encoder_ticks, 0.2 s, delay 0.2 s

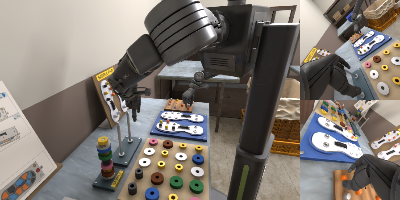R joints 4 57 -44 103 78 -41 -57, 337 -215 43, 0 0 -100, 26 96 0, 14, tips 13 20 105, 13 58 106, 5 37 62, -8 34 55, -18 33 50. L joints 72 113 -105 133 108 -36 -59, 263 341 238, 0 0 -100, -54 84 0, 38, tips 13 -5 104, 12 -73 105, 5 -36 63, -9 -33 55, -18 -33 50. Torso joints 875. Base. Camera -195 779 572, 61 -69 -40, -76 -65 -3
2098,2694,1542,3225,2935,1582,1397,14,13,20,105,13,58,106,5,37,62,-8,34,55,-18,33,50,2872,3339,850,3562,3279,1637,1378,38,13,-5,104,12,-73,105,5,-36,63,-9,-33,55,-18,-33,50,875,0,0,2048

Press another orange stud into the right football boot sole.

2099,2672,1536,3187,2943,1589,1365,7,13,24,104,13,53,105,5,37,63,-8,34,55,-18,33,50,2872,3339,850,3561,3279,1637,1378,37,12,-4,104,12,-74,105,5,-36,63,-9,-33,55,-18,-33,50,875,0,0,2048
